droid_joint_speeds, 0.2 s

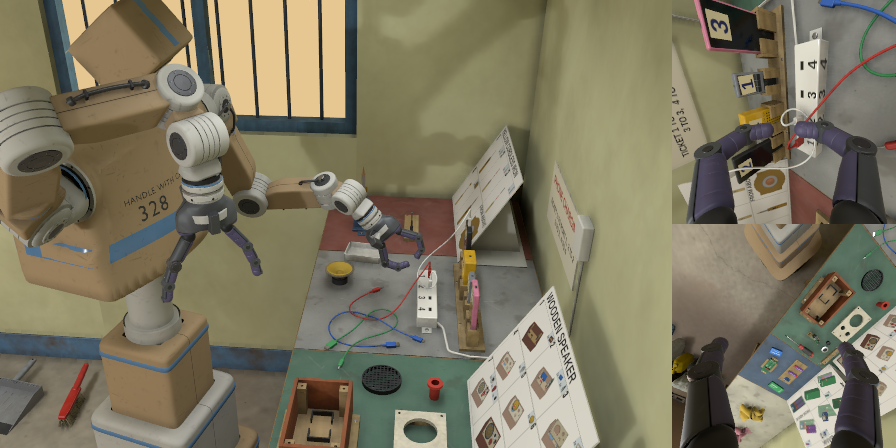R joints 145 31 -116 107 -84 45 107, 342 -260 1251, 0 0 -100, 64 77 0, 126, tips 0 -74 146, 0 74 147. L joints 4 20 10 100 -29 -56 40, 496 416 926, 70 11 -71, -69 -16 -71, 21, tips 0 19 130, 0 -18 131. Torso joints 613. Base. Camera 858 -1056 1854, -32 82 -48, 93 36 -1

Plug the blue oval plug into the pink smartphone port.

[0.00, 0.00, 0.00, 0.00, 0.00, 0.00, 0.00, 0.00, 0.000, 0.000, 0.000, 0.000, 0.000, 0.000, 0.12, 0.12, -0.16, -0.06, -0.20, -0.07, -0.17, 0.83, 0.000, 0.000, 0.000, 0.000, 0.000, 0.000, 0.000, 0.000, 0.000, 0.00]
